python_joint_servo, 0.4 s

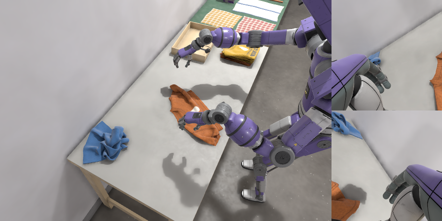R joints 74 31 -42 64 53 -53 -3, 683 -213 153, 13 5 -99, 93 34 14, 42, tips 15 19 124, 21 75 125, 4 75 125, -12 76 122. L joints 47 32 -17 99 31 -71 11, 581 230 152, 14 -2 -99, -98 17 -14, 42, tips 15 -19 124, 21 -75 125, 4 -75 125, -12 -75 121. Torso joints 483. Base. Camera 570 895 1091, 12 -62 -78, -98 -19 0
right.servo_j([1.283, 0.534, -0.730, 1.119, 0.919, -0.932, -0.057])
right.gripper.move(0.042)
right.move_thumb(0.015, 0.019, 0.124)
right.move_index(0.021, 0.075, 0.125)
right.move_middle(0.004, 0.075, 0.125)
right.move_ring(-0.012, 0.076, 0.122)
left.servo_j([0.828, 0.557, -0.305, 1.730, 0.548, -1.241, 0.197])
left.gripper.move(0.042)
left.move_thumb(0.015, -0.019, 0.124)
left.move_index(0.021, -0.075, 0.125)
left.move_middle(0.004, -0.075, 0.125)
left.move_ring(-0.012, -0.075, 0.121)
torso.move(0.483)
base.move(0.000, 0.000, 0.000)

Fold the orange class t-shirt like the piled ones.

right.servo_j([1.286, 0.530, -0.732, 1.110, 0.920, -0.932, -0.061])
right.move_thumb(0.015, 0.018, 0.124)
right.move_middle(0.004, 0.076, 0.125)
left.servo_j([0.829, 0.555, -0.305, 1.725, 0.550, -1.238, 0.195])
left.move_index(0.021, -0.076, 0.125)
base.move(0.008, 0.072, -0.125)
